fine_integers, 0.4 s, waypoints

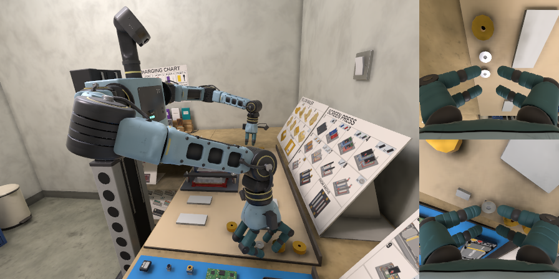R 519 -353 12, 7 -12 -99, 87 50 0, 22, tips 19 -19 109, 19 19 110, -19 19 109, -19 -19 109. L 487 324 40, -14 0 -99, 0 -100 0, 22, tips 19 19 109, 19 -19 109, -19 -19 109, -19 19 109. Base. Camera 494 -720 410, -21 93 -29, 98 19 -9
51898,-35315,1238,15163,26126,-1089,2171,1856,-1869,10894,1857,1922,10957,-1857,1852,10892,-1857,-1885,10904,48748,32447,4045,31307,-69,-2159,2160,1858,1907,10890,1857,-1873,10868,-1857,-1912,10884,-1857,1915,10901,0,0,0

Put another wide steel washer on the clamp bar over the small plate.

51873,-35392,1262,15121,26109,-1095,2177,1856,-1874,10888,1857,1903,10950,-1857,1807,10830,-1857,-1800,10799,48978,33242,3874,31290,-76,-2153,2228,1858,1839,10882,1857,-1862,10878,-1857,-1922,10895,-1857,1926,10913,-33,-18,-2
